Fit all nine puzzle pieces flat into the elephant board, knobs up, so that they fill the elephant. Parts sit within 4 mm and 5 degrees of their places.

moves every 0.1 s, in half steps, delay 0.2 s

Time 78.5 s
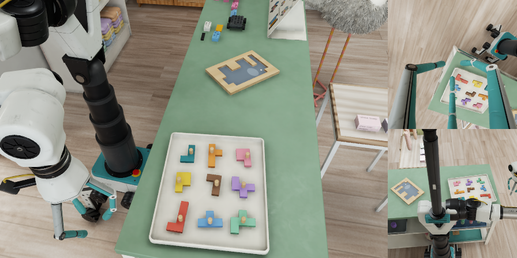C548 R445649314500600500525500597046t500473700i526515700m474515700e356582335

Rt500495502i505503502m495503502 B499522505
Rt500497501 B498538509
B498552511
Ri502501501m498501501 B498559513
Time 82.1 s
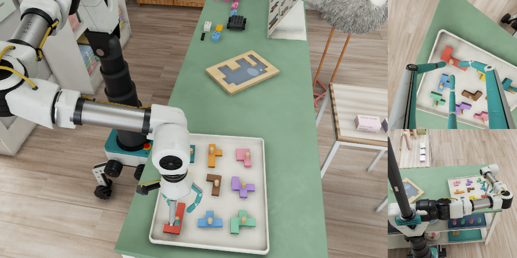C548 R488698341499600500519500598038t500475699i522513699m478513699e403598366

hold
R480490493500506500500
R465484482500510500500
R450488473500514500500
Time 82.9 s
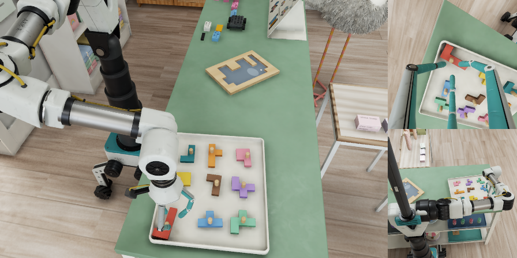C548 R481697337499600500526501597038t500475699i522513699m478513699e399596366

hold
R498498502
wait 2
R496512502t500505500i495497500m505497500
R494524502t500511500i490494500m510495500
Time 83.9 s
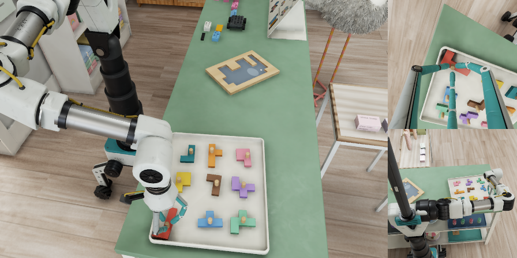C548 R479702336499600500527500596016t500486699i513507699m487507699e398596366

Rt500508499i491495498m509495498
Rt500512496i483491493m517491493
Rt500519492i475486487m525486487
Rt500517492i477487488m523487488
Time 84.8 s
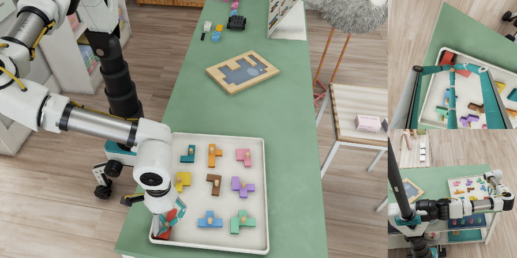C548 R478703336499600500527500596007t500490697i508504698m491505698e398596366

R498440502
R498458504
hold
hold
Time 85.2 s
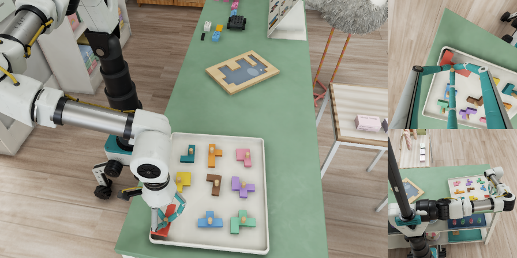C548 R478695335499600500528501596007t500490697i509504698m491505698e396594366

R498492502
hold
hold
R507490518i476488488
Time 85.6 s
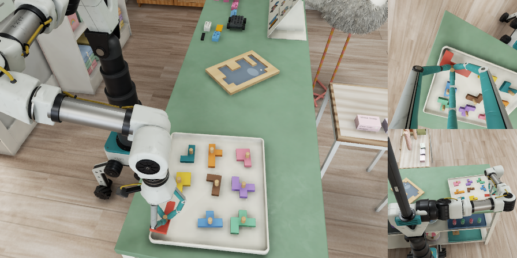C548 R478693336499600500527500596007t500490697i509504698m491505698e395593366

R516484539500498500500
R532474572500494498500
R546468603500490500500
R560466634500488500500
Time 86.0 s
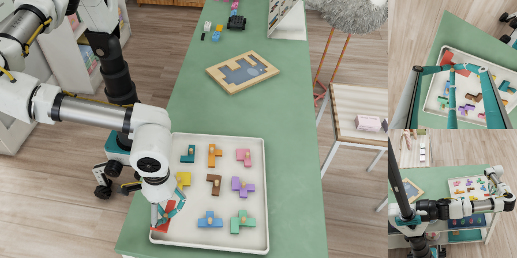C548 R479692337499600500527500596007t500490697i508505698m491505698e395593366

R569468655500486500500
R574476667500482500500
R576484671502480500500e568532498
R577490673502478500500e584536501
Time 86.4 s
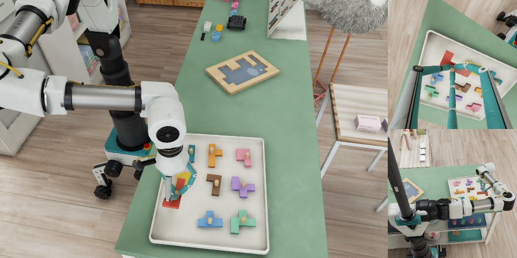C548 R487687354500600499522501598007t500490697i508505698m491505698e398595366

R577494673502478500500e592536504
R577494673500478500500
R577496673500478500500
R577496673500476500500
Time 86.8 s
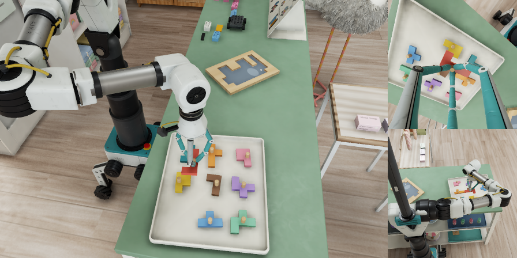C548 R500686380500600500511500599007t500490697i508505698m491505698e410600366

R577496673502476500500
R577496675502476498500
R577496675500478498500
R577498675500478498500e638538567
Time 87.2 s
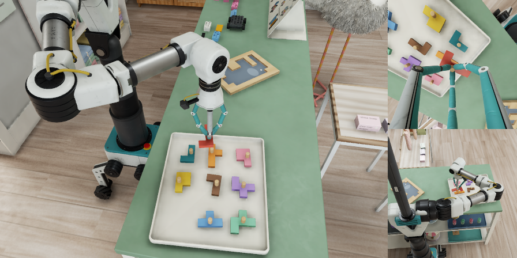C548 R512686407499600500499500600007t500490697i508505698m491505698e429607369

R577498675500478500500t500516494i475488488
R577496673500478500500
R575496673500478498500
R575496673500478498500
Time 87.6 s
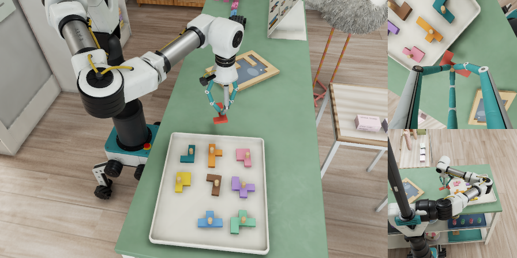C548 R524686433500600500487500599007t500490697i508505698m491505698e451614379

R575496675500478498500
R577498673500478498500e618506628
R577498675500478498500
R577496673500478498500
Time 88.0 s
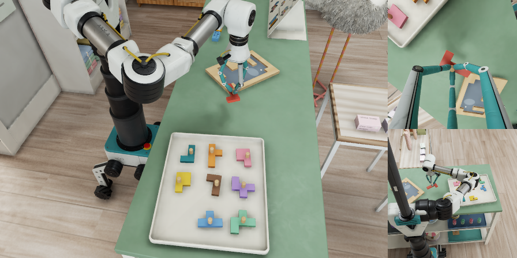C548 R536686459500600500475500597007t500490697i508505698m491505698e471618396

R575496673500478498500
R575498673500478498500
R577498673500480498500
R575504673500484498500
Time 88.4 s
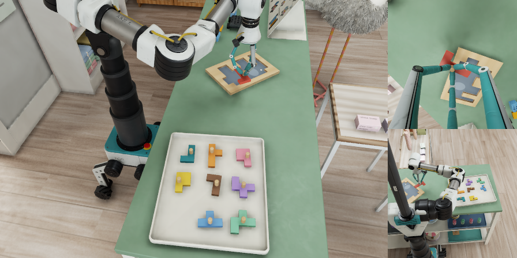C548 R549686486499600500464500593007t500490697i508505698m491505698e488618418

R574510671500488498500
R568526657500490498500
R560542636m525487487
R540554595
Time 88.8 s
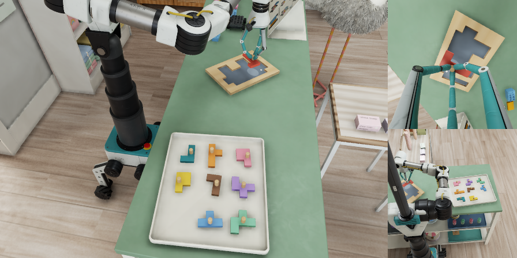C548 R561687512499600499455500590007t500490697i508505698m491505698e499616445

R521556553
R509546521
R502530504
R498518500
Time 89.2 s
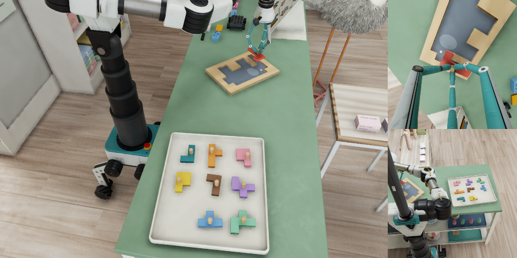C548 R568694530499600499453500588007t500490697i508505698m491505698e500617469

hold
R498504500500500498500
hold
hold
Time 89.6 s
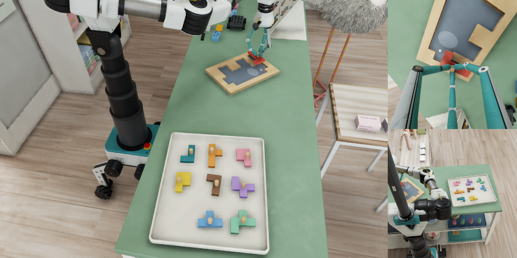C548 R569698530500600500453500588007t500490697i508505698m491505698e499619470

hold
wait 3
R496498500
hold
hold
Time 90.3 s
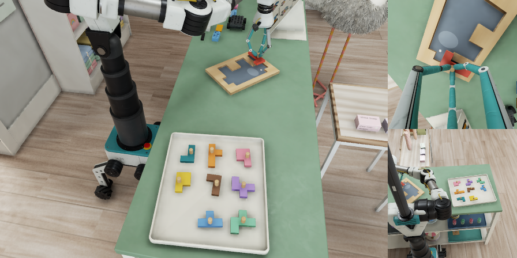C548 R569698530500600500453500588007t500490697i508505698m491505698e499619470

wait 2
R498502500500498500500
R498506498t500515495i474489488e504494504
R498510498e500498502
R500512498
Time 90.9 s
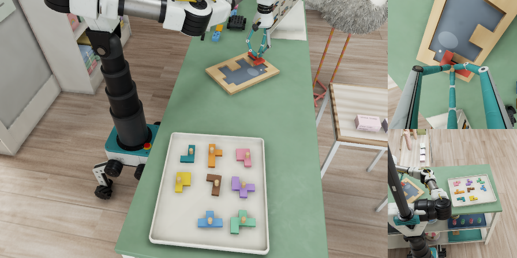C548 R569699530500600500453500588007t500490697i508505698m491505698e499619469

R498514500
R498516502
R496514506
R496512508
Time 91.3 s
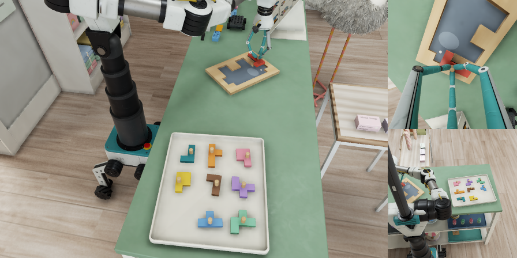C548 R569701529500600500452500588007t500490698i508505698m491505698e499619469

R496508506
hold
R498502502i475488488m526488488
hold
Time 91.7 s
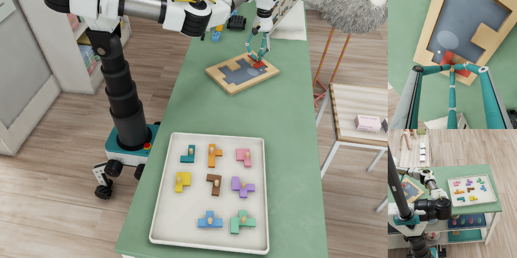C548 R569703530500600500452500588007t500490698i508505698m491505698e499620470

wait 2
Rt500508498i487494495m513494495
R498498502t500501500i499500500m500500501
Rt500499500i501501500m499500500
Rt500499500i501501500m499501500
Rt500498499i501501499m499501499
Rt500497500i502501500m498501500
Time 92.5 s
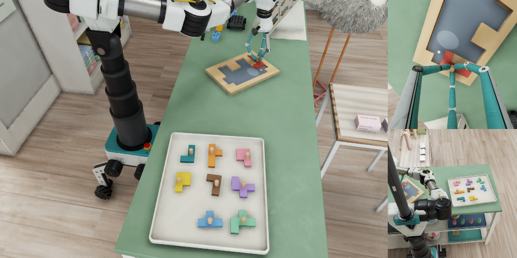C548 R569703530500600500452500588011t500488698i510506698m490506699e499620470

R498494502t500489500i509505500m491505500
R498490502t500489501i510506501m490506501
R498474502t500492501i509505501
R496456498t500497501m496502501
R491432479i502501501
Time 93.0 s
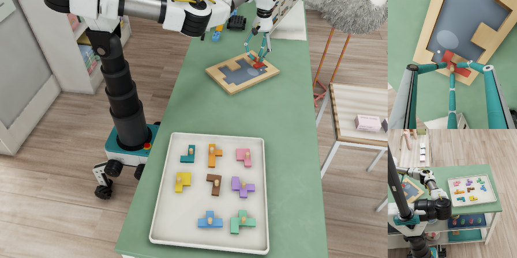C548 R569703530500600500452500588032t500477698i519511698m481511699e499620470

R483416453
R469422410
R458438373500498502500e492486345
R449462345e477496328
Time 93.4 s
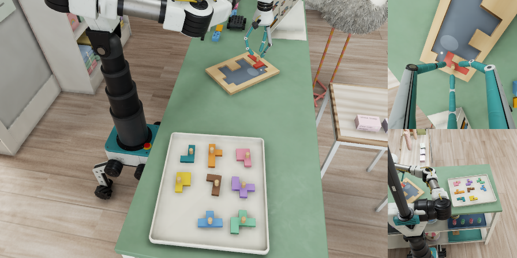C548 R568693526501600500452501588037t500475699i522513700m479512700e500617465

R444478332e463500325
R442490328500498502500e448504330
R440494328
R442496328500496502500
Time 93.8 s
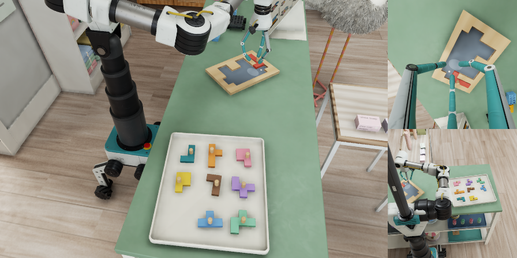C548 R561687503501600500451500587037t500475699i522513700m479512700e497616440

R442498328
R442498328
R442498328498498502500
R442498328498498502500
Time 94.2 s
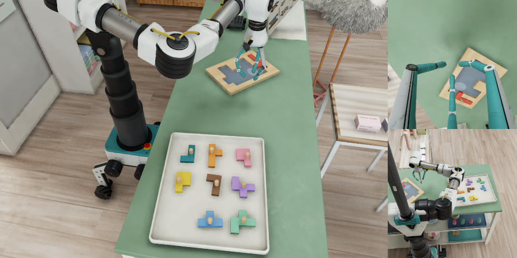C548 R552687476501600500450500587037t500475699i522513700m479512700e487617415

R442498330e399480388
R442498330498498502500
R442498330500496500500
R444496328
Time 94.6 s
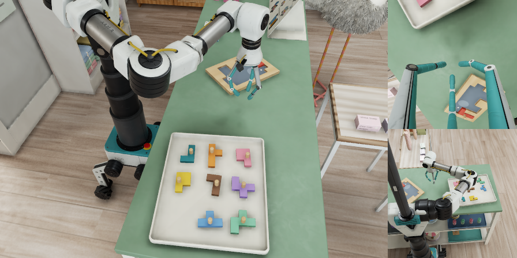C548 R544687449500600500449500586037t500475699i522513700m479512700e472616396

R444498328
R444496328498498500500
R444496328
R442496328498498502500e401470450
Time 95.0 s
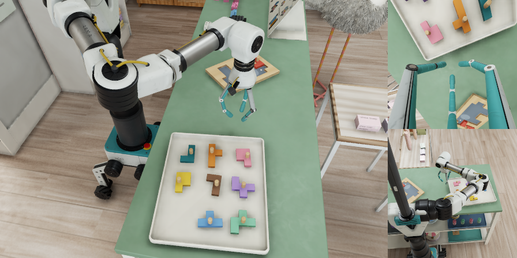C548 R535687423500600500448500585037t500475699i522513700m479512700e455612381

R442498328e408470458
R442496328500496500500e412470465
R442498328e418474471
R442498328e427480477
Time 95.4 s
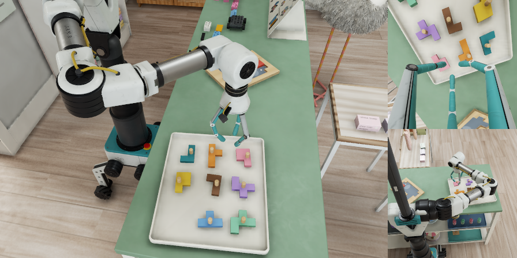C548 R527687396500600500447500585037t500475699i522513700m479512700e440608373

R444502328498498500500e439480482
R444508330498498500500
R444516332
R447526344
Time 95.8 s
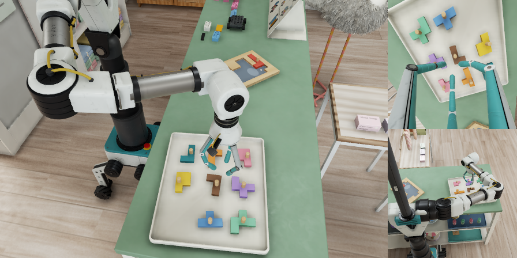C548 R519688369500600500446500584037t500475699i522513700m479512700e428604369

R454538365
R464546400
R476548436
R488534469
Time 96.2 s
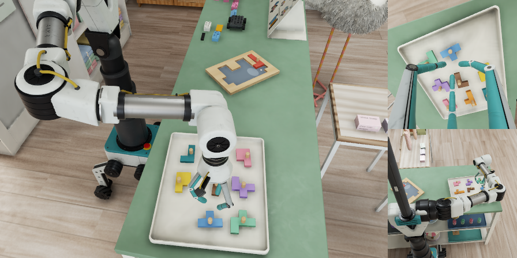C548 R511692345500600501445499584037t500475699i522513700m479512700e423604368

R495520490
hold
R498500502
hold
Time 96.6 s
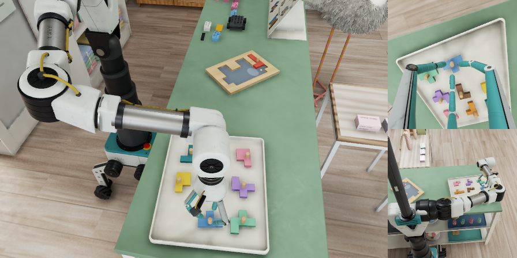C548 R509698339500600500445500583037t500475699i522513700m479512700e423605368

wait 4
R500496504
hold
hold
R498508500t500505500i495497500m505497500
R498520498t500510500i490494500m510495500
R498530498t500511500i489494500m511494500
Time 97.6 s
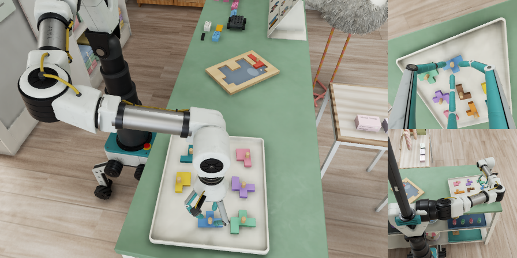C548 R509698339500600500445500584037t500475699i522513700m479512700e423605368

R498530500t500501500i497498499m503499499
R498520502t500508498i489494496m511493496
Rt500504500i498499500m502499500
Rt500507498i492495498m508495498
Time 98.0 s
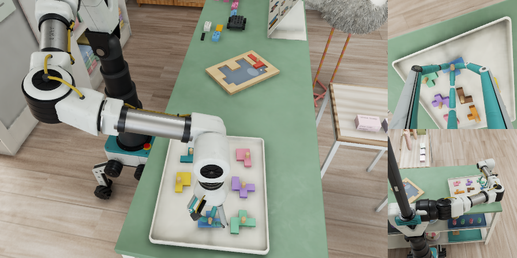C548 R509703339500600500445500584017t500484699i512507699m488507699e424607368

Rt500512495i484491493m516491493
R498500504t500519492i475485487m525485487
R500498504m524486488
R500490504
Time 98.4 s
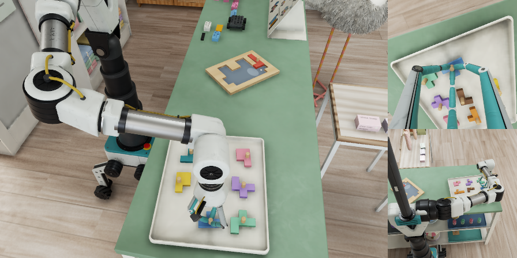C548 R509704339500600500445500584008t500488698i508505698m492505698e424607369

R500480504
R498460502
R498444502
R498438502
R498442504
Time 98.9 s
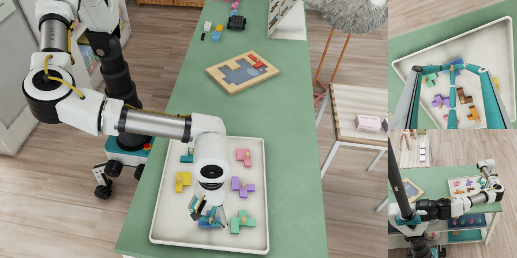C548 R509702339500600500445500584007t500488698i508505698m493505698e424607368

R498458502
hold
R498486504
hold
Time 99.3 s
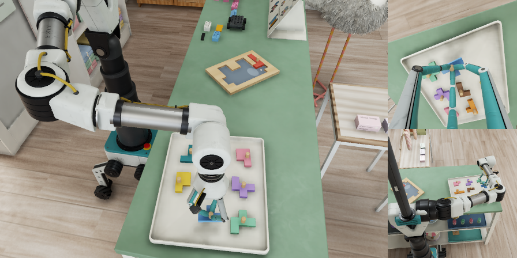C548 R509694339500600500445500584007t500488698i508505698m493505698e422604368

hold
hold
R505490518500504500500
R512484537500510500500t500517493m522485488
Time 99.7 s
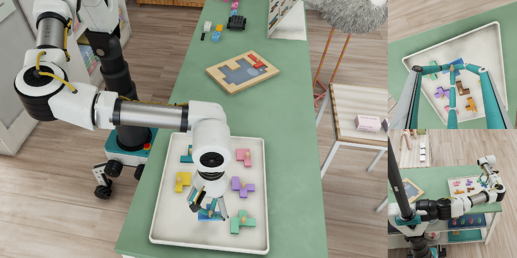C548 R509692339500600500445500584007t500488698i508505698m493505698e422604368

R522476567500520500500e510494501
R530470596500532500500
R540468627500546500500
R547470649500558500500
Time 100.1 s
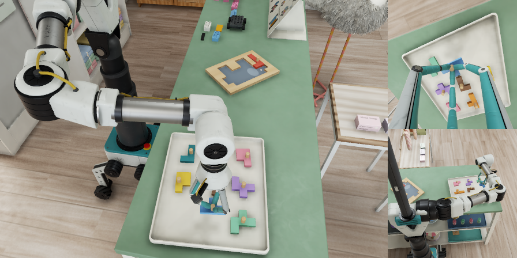C548 R511690344500600500450500587007t500488698i507505698m493505698e422604368

R554476664500568500500
R556484670500574500500
R556490672502578500500e569520520
R556494672502582500500e575522525
